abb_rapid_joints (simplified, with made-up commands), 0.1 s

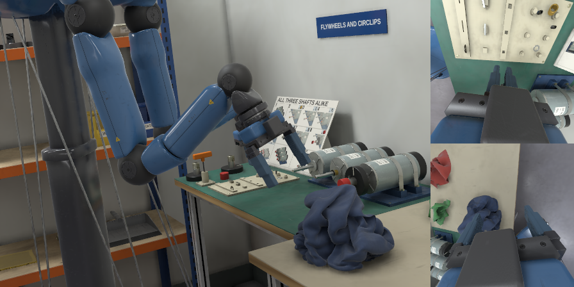R joints 12 6 125 0 -105 33, 506 -306 260, 43 -9 -90, -65 -72 -24, 94. L joints 50 0 106 1 -97 73, 333 508 104, 11 10 -99, 84 52 15, 14. Torso joints 753. Camera 595 -1547 562, -19 97 -18, 98 17 -11
T_ROB_R: MoveAbsJ [12.0,5.8,125.3,0.0,-105.0,32.8], v10, fine, tool0;
T_ROB_R: g_MoveTo 94.0;
T_ROB_L: MoveAbsJ [49.6,0.1,105.7,0.8,-97.2,72.7], v10, fine, tool0;
T_ROB_L: g_MoveTo 14.0;
Set_torso [752.7];

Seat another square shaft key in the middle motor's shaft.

T_ROB_R: MoveAbsJ [12.0,5.8,125.2,-0.1,-105.0,32.8], v10, fine, tool0;
T_ROB_L: MoveAbsJ [57.2,0.3,102.6,0.1,-97.2,66.9], v400, fine, tool0;
